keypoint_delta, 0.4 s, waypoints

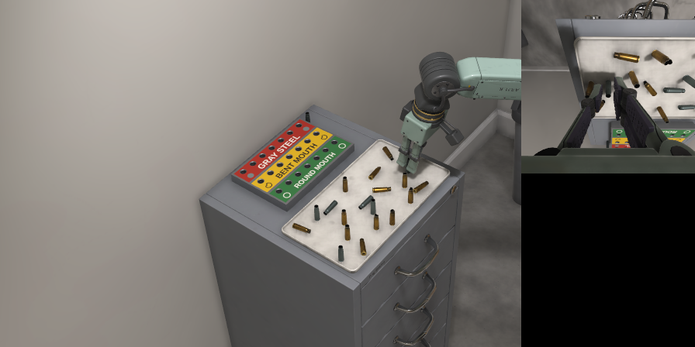R 202 1170 1264, -16 97 15, -66 0 -75, 19. Base. Camera 1998, -7 68 73, 99 10 0

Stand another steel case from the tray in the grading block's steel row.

R500508500493501490507500507 B500500500
